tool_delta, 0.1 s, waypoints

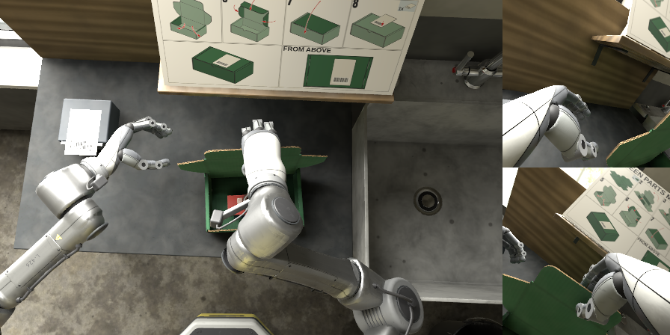R 9 823 203, -2 97 26, -5 -26 96, 29, tips 15 28 134, 25 71 136, 6 74 135, -11 73 131. L -188 926 238, 82 57 4, 5 0 -100, 51, tips 13 -17 134, 25 -85 135, 7 -84 135, -11 -85 132. Base. Camera 1079, 1 98 20, 100 -1 0

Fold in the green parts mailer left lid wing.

R500500500500500499495t501503500i500496500m500497500r500497500 L500500500501500500501t500501501i500501500m500500500r500500500 B499500500
